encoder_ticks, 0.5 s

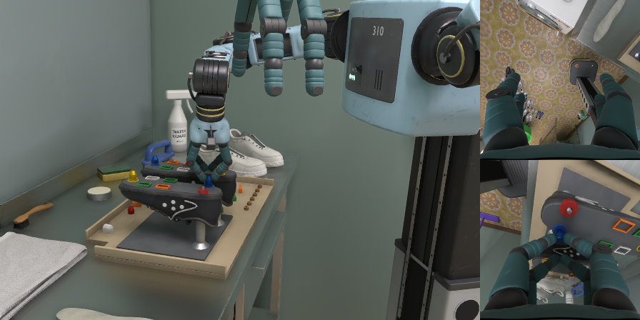R joints 76 39 -90 113 74 -101 82, 396 -154 1084, -3 -25 -97, 99 -13 0, 8, tips 18 -12 131, 19 12 131, -19 7 129, -19 -7 129. L joints -11 128 20 93 -52 93 -75, 430 389 1361, 0 0 -100, 0 -100 0, 112, tips 19 66 131, 19 -66 131, -19 -66 131, -19 66 131. Torso joints 889. Base. Camera 574 853 1413, -23 -93 -28, -97 23 3
2912,2489,1029,3337,2895,898,2984,8,18,-12,131,19,12,131,-19,7,129,-19,-7,129,1926,3509,2279,3108,1457,3110,1195,112,19,66,131,19,-66,131,-19,-66,131,-19,66,131,889,0,0,2048

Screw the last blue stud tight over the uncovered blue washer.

2845,2516,1119,3269,3030,927,3696,0,18,-7,129,19,4,128,-19,5,128,-19,-5,128,1925,3511,2280,3105,1458,3111,1194,112,19,66,131,19,-66,131,-19,-66,131,-19,66,131,888,0,0,2048
